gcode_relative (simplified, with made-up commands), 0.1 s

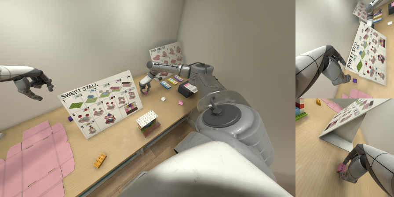R 660 -411 23, 0 0 -100, 28 96 0, 14, tips 15 28 134, 18 69 135, 7 47 73, -11 44 64. L 617 119 341, 7 6 -100, -71 70 -1, 21, tips 14 -25 134, 17 -77 136, 7 -47 80, -11 -43 71. Base. Head -36 47. Camera 121 -48 632, 55 -40 -73, -59 -81 0

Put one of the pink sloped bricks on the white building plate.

T1 G91 G1 X-0.3 Y0.2 Z8.5 A0.0 B0.0 C0.0 S0.4
T1 M100 (middle) 0.0 0.0 -1.0
T1 M100 (ring) 0.0 0.1 -0.9
T2 G91 G1 X0.0 Y0.0 Z0.0 A0.0 B0.0 C0.0 S20.9
